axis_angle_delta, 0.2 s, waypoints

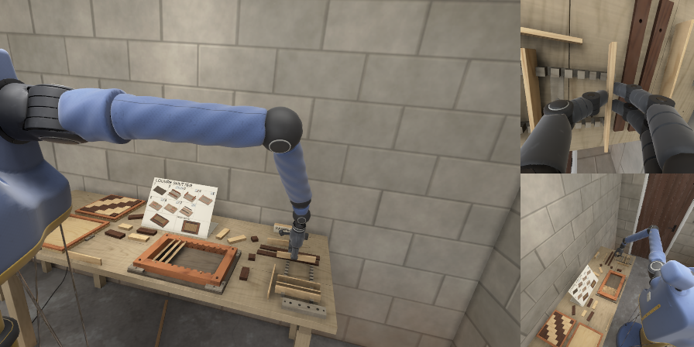R 319 -1026 80, 26 -7 -96, 92 -27 27, 1, tips 0 -9 175, 15 15 178, -15 15 178. Base. Camera -637 -642 790, 94 -18 -29, -16 -98 9

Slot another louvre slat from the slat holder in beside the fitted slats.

position: 0.4 5.0 1.6; rotation: 0.00 -0.36 0.93 9.7; gripper: 0.0; thumb: 0.0 1.3 -0.6; index: 0.0 -1.3 -0.5; middle: 0.0 -1.3 -0.5
base: 0.0 0.0 0.0
